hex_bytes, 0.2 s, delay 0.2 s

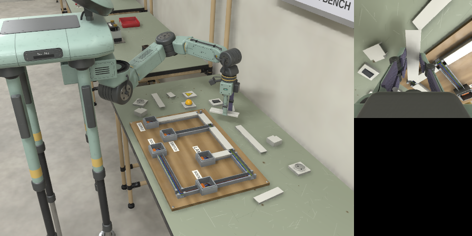R 220 803 1403, 0 100 0, -38 0 -93, 29. Base. Camera 876, 0 52 86, 100 0 0

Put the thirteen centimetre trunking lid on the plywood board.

89EAB48018007FA6B7D83800800800
